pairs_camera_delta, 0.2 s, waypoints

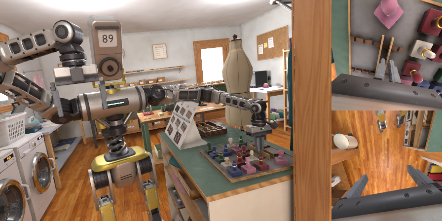R -241 -6 568, 12 98 17, 90 -18 41, 110. L 465 187 957, 12 98 17, -97 15 -17, 11. Base. Camera 447, -12 -98 -17

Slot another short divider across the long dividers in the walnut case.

R: position x=+0 y=+0 z=+0 | L: position x=+2 y=+10 z=+2 rotation rx=-0.1 ry=+0.0 rz=-0.1
